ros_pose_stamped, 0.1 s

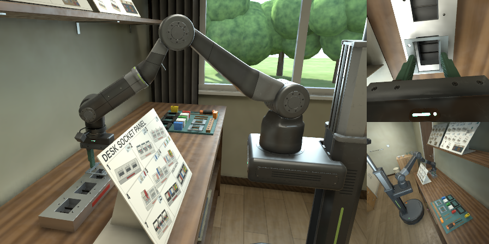R 697 157 75, 0 -1 -100, 100 0 0, 50. Base. Camera 213 969 541, 20 -93 -32, -98 -21 0
pose: {position: {x: 0.6969, y: 0.1573, z: 0.0749}, orientation: {x: 0.707, y: 0.707, z: -0.001, w: 0.004}}
gripper: {position: 0.0496}
base: {forward: 0.0000, left: 0.0000, turn_left: 0.000}

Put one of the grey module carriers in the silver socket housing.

pose: {position: {x: 0.6977, y: 0.1579, z: 0.0720}, orientation: {x: 0.707, y: 0.707, z: 0.000, w: 0.003}}
gripper: {position: 0.0399}
